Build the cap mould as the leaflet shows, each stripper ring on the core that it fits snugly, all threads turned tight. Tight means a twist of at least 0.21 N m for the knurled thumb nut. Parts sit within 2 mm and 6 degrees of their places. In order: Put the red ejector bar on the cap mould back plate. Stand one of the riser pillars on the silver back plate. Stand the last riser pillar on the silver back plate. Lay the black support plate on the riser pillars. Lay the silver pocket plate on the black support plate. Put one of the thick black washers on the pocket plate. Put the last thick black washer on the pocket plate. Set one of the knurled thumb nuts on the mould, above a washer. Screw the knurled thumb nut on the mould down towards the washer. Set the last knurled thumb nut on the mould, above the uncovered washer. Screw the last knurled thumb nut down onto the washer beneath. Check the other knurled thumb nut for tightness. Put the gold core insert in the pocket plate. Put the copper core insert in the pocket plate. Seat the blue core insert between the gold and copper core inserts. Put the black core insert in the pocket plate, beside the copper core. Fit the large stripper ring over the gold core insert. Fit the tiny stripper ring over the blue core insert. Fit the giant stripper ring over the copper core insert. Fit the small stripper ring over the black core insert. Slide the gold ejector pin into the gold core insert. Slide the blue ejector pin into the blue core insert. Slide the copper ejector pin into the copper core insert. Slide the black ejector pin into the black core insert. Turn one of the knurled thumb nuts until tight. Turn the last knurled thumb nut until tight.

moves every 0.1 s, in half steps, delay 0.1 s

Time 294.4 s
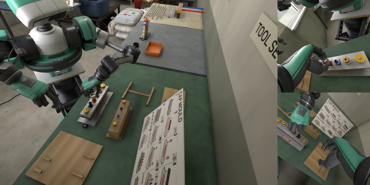C544 R416614354501600501599499486038t514520624i524574625m506574625r490540566l478539560e308579354 L447642395499600499600501509023t515472624i524434625m506434625r490457556l478458551e495624468

L500508500
L498510501503500501500
L500510500
L500508500
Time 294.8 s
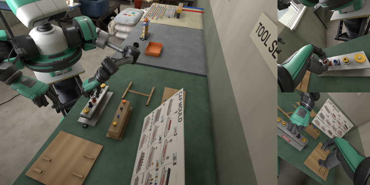C544 R416614354501600501599499486038t514520624i524574625m506574625r490540566l478539560e308579354 L447644395498600501600502509023t515472624i524434625m506434625r490457556l478458551e495624468

L500506500
hold
hold
hold
L500516500
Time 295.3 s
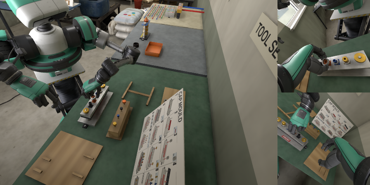C544 R416614354501600501599499486038t514520624i524574625m506574625r490540566l478539560e308579354 L447645395498600501600502509023t515472624i524434625m506434625r490457556l478458551e495625468

L500530500
L500528500
L500520500
hold
